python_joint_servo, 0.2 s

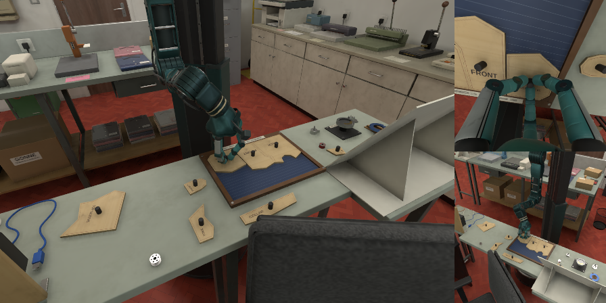R joints -43 -9 115 38 -91 113, 226 234 28, 0 1 -100, 45 -90 -1, 11, tips 0 -13 152, 12 7 152, -12 7 152. Torso joints 777. Base. Camera 750 432 463, -75 -28 -60, -33 94 -3
arm.servo_j([-0.757, -0.151, 2.004, 0.671, -1.596, 1.972])
arm.gripper.move(0.011)
arm.move_thumb(0.000, -0.013, 0.152)
arm.move_index(0.012, 0.007, 0.152)
arm.move_middle(-0.012, 0.007, 0.152)
torso.move(0.777)
base.move(0.000, 0.000, 0.000)

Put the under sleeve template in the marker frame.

arm.servo_j([-0.757, -0.150, 2.017, 0.671, -1.608, 1.980])
arm.gripper.move(0.018)
arm.move_thumb(0.000, -0.019, 0.152)
arm.move_index(0.017, 0.010, 0.152)
arm.move_middle(-0.017, 0.009, 0.152)
